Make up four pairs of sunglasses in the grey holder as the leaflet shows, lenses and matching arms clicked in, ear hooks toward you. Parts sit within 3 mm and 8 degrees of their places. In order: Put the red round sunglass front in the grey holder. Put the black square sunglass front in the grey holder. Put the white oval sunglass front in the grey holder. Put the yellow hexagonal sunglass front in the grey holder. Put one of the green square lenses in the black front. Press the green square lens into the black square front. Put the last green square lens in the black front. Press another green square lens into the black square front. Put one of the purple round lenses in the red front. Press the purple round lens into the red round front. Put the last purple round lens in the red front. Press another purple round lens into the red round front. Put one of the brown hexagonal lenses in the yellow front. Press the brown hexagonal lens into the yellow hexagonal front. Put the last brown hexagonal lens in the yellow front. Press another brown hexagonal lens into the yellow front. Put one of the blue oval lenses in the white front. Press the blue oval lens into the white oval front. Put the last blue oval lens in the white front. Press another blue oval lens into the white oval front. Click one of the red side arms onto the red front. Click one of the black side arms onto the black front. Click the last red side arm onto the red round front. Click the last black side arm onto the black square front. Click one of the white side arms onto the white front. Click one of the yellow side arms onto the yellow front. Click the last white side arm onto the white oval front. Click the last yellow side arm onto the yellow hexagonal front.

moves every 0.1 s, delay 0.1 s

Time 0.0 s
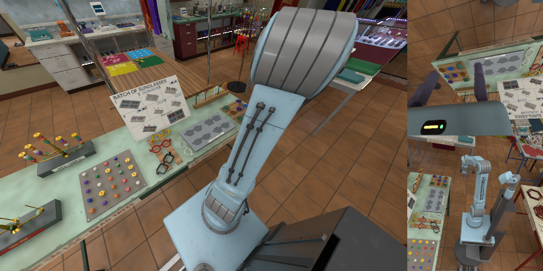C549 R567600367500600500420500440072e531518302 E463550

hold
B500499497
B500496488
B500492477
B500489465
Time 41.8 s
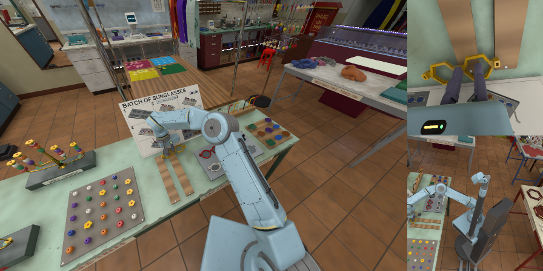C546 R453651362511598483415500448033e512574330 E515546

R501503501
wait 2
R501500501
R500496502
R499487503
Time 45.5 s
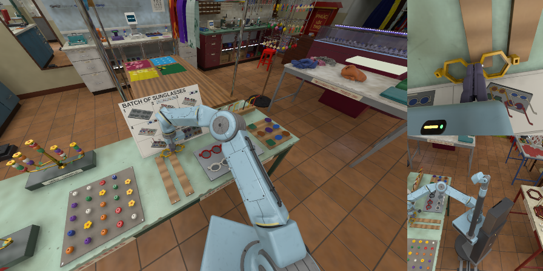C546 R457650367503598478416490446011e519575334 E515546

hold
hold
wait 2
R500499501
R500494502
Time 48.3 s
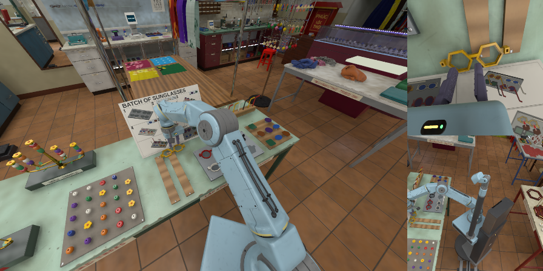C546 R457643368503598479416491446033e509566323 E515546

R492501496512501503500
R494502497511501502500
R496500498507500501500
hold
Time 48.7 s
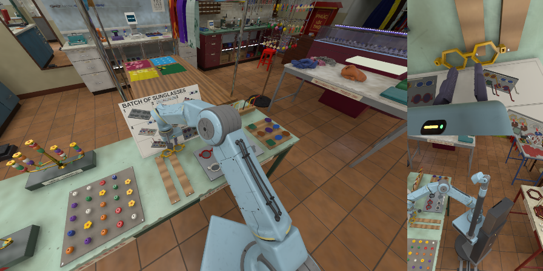C546 R454643367500600495416497445033e509560319 E515546

hold
hold
hold
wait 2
R500507500
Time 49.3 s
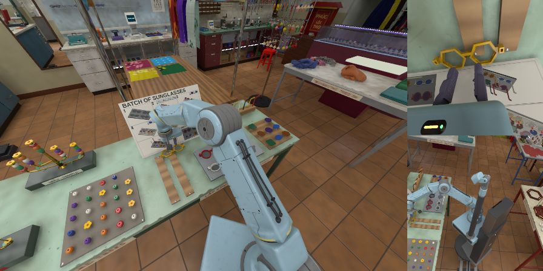C546 R453643367499600496416497445033e509560318 E515546

R500514499
R500517499500501500500
R501516499
R501514499
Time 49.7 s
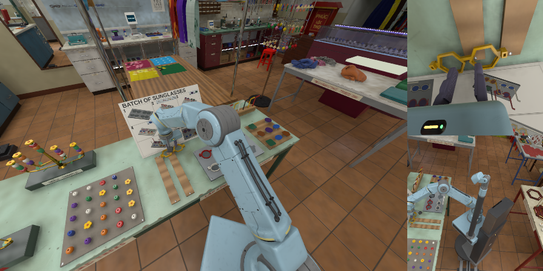C546 R453649367499600496416497446033e508562320 E515546

R500509500
R500504500
hold
hold
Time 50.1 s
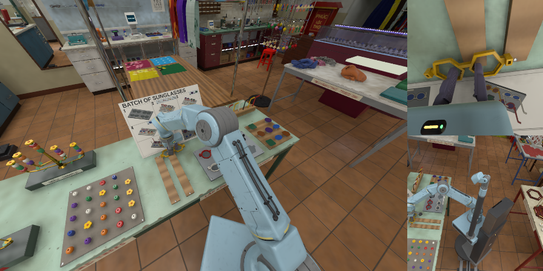C546 R454652366499600496416497446033e508563320 E515546

hold
R500500500500500501467
hold
R500500500500500500500
hold
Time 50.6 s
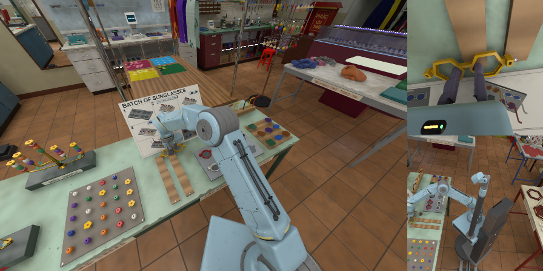C546 R454652367498600496416496446026e508563321 E515546

hold
hold
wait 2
R500498500
R500493500e499493499
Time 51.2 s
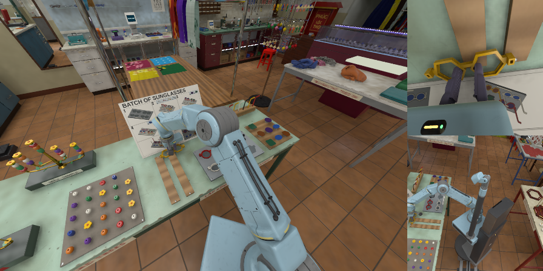C546 R454652367499600496416497446025e508563320 E515546

R500485500e499485499
R500477500e500479499
R500476500e501478499
R500477500e500479500
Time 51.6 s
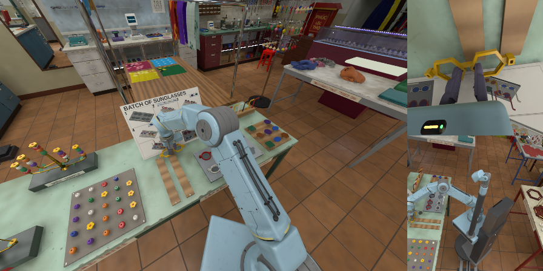C546 R454651366499600496416497446025e508561320 E515546

R500480500e500480500
R500480501e500480500
R500480500e500480500
R500481500e500481500
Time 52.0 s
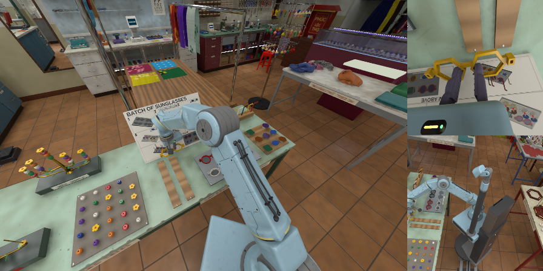C546 R454650367499600496416497446025e508561320 E515546

R500482500e500482501
R500484500e499482501
R500488500e499484502
hold
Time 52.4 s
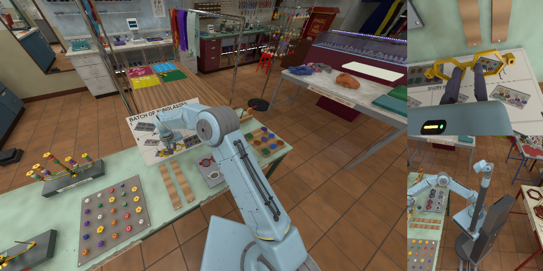C546 R454651367499600496416497446025e508562320 E515546

hold
hold
hold
hold
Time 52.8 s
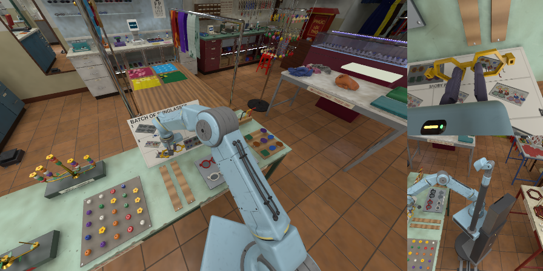C546 R454652367499600496416497446025e508563320 E515546

R508501500500507500500
R517503500500515499500
R527505500500522499500
R532506500500527499500
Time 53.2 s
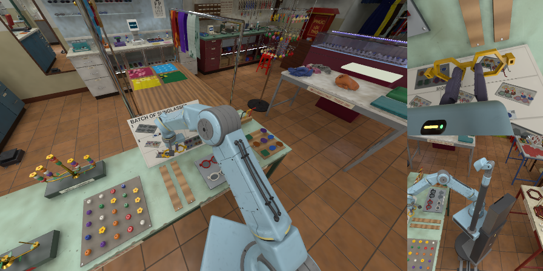C546 R458653366499600496409497459025e511560320 E515546

R536506501500530499500
R537506501500530498500
R536507500499530498500
R536506500499531499500
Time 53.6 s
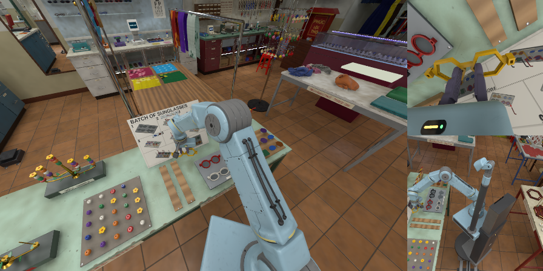C546 R474656366499600497400499503025e516554318 E515546

R535506501500530499500
R535506501500530499500
R536507500500530499500
R536507500500530499500
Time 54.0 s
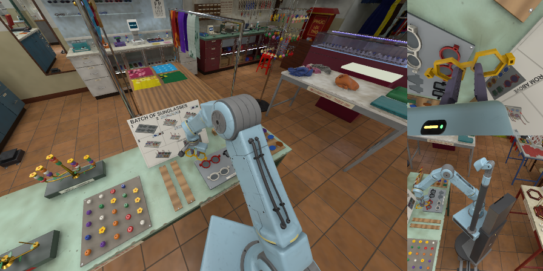C546 R488658367499600497410501543025e519552317 E515546

R536506500500530499500
R536507500500530499500
R536507501500530499500
R535506501500530499500
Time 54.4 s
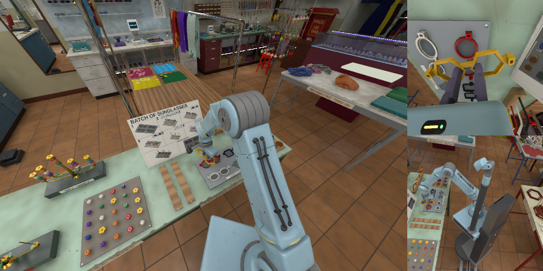C546 R505662367499600498442502582025e523550316 E515546

R536506500500530499500
R536506500500530499500
R536507501500530499500
R535507501500530499500
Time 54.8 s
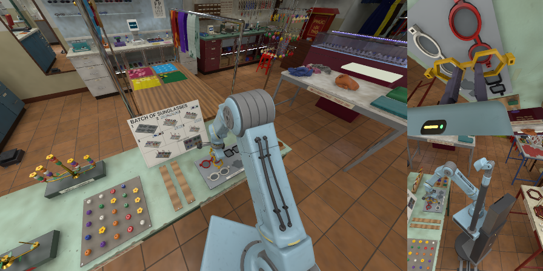C546 R519664367500600498480502598025e526549317 E515546

R535507500500530499500
R536507500500530500500
R537507500501530500500
R537507500501530499500
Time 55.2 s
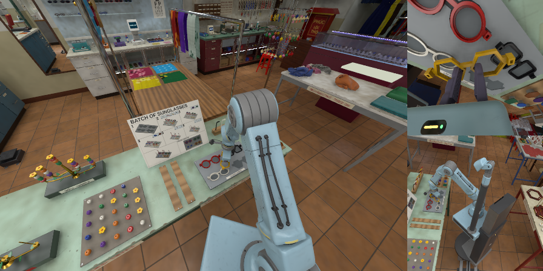C546 R537668367500600498531502595025e531551320 E515546

R535506500500530499500
R535506501500530500500e515505508
R536506501501529500500
R534506500501528500500
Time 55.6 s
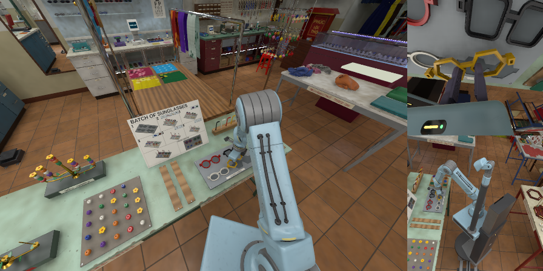C546 R552671367500600499570501572025e537553323 E515546

R525505500500522500500
R516503500500514500500
R508501500500507499500
hold
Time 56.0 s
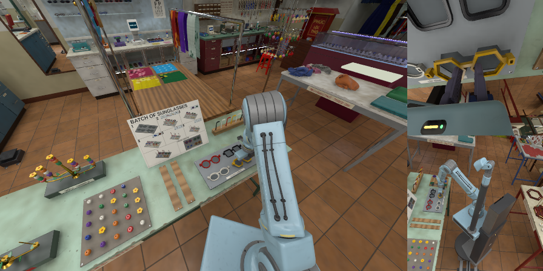C546 R562672367500600500588500548025e539555325 E515546

hold
hold
hold
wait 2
R500503500
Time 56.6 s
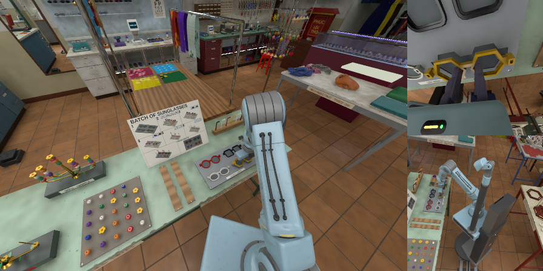C546 R562672367501600499588500548025e538555325 E515546

R500506500501500501500
R499509500
R500509500501500500500
R500508500
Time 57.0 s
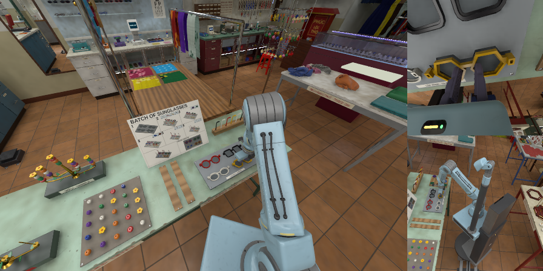C546 R562675367500600500588500548025e540556326 E515546

R500506499
hold
R500502500
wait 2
R500502500500500500510
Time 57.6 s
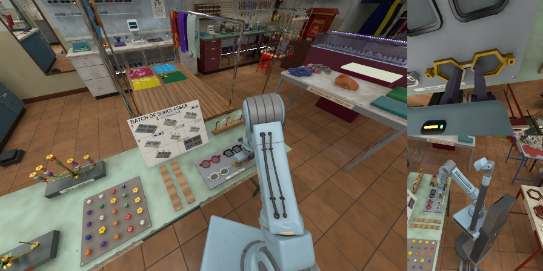C546 R562677367500600501588499548025e540557328 E515546

R500502500500500500506
hold
hold
hold
hold
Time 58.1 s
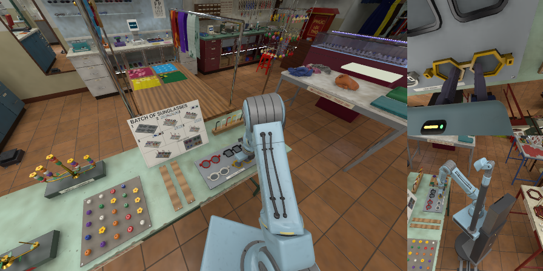C546 R562677367500600501588500548031e540557328 E515546

R500497500
R501492500
R507485503
R516481507
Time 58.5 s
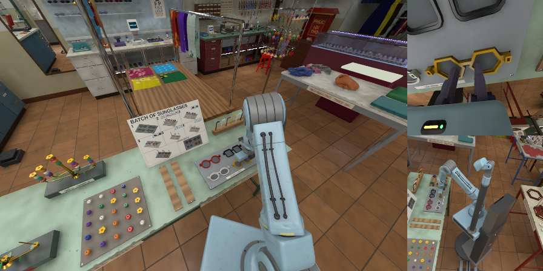C546 R563674367500600501588499548031e540555326 E515546

R534484513500501500500
R550490518500501500520
R559494522499501500500
R559494523
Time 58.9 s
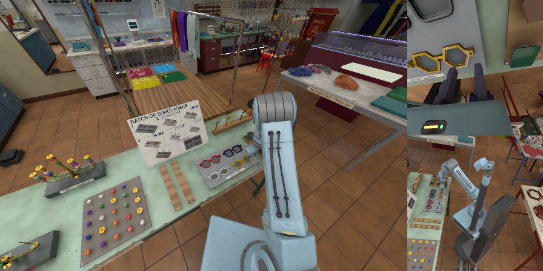C546 R583668374500600500588500547044e550557328 E515546

R555494521500501500500
R548495518
R532497512500501500500
R514499505
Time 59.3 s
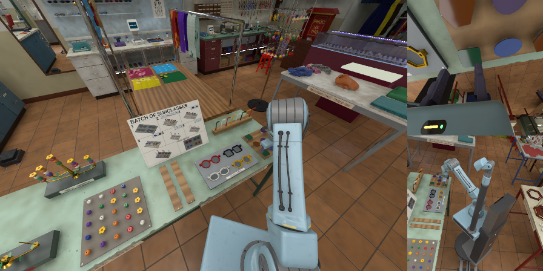C546 R602667381500600500589501545051e562564332 E515546

R504499502
hold
hold
hold
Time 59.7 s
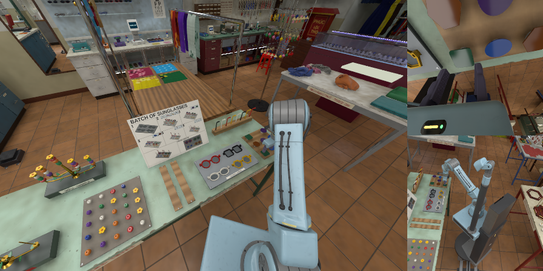C546 R604666382500600500589500545051e563564332 E515546

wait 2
R499505500500502500500
R499511499500504500500
R499515500500503500500
R499515500500503500500
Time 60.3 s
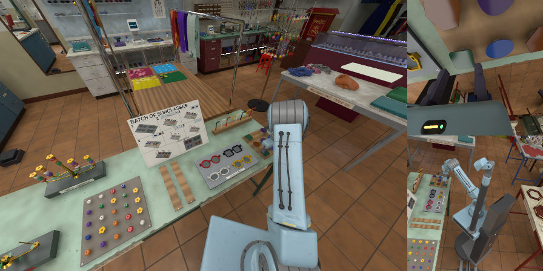C546 R604669382500600500590500543051e563566333 E515546

R499511500
R500508500
hold
R500501500
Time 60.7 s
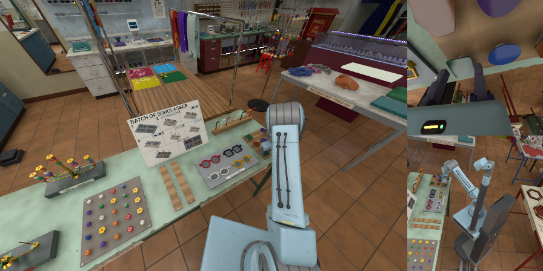C546 R603674382500600500591500540051e563569335 E515546

hold
hold
R500500500500500500491
hold
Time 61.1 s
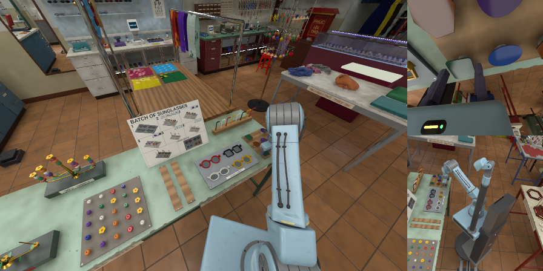C546 R603674382500600500591500541051e563569335 E515546

hold
R500500500500500500496
hold
hold
R500495500
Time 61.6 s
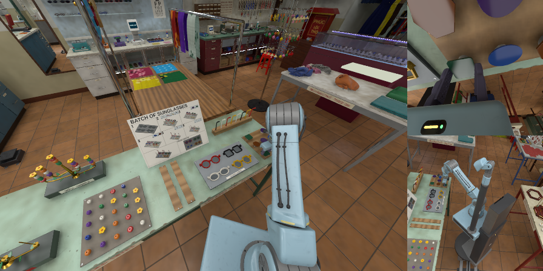C546 R603674382500600500591500540044e563569335 E515546

R499489500500499500500
R493484500500495500500
R485483501500489500500
R472489502500480500500
